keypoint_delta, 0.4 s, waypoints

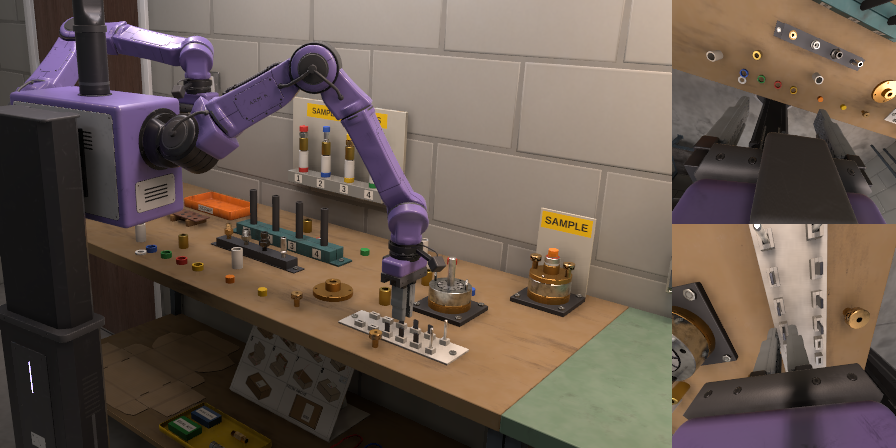R 150 605 1341, 0 100 0, -65 0 -76, 14. L -333 338 1757, 0 100 0, 85 0 -53, 94. Base. Camera 646, 1 30 95, 100 -2 0

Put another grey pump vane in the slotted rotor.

R501500501491500490508500510 L501500501 B500500500
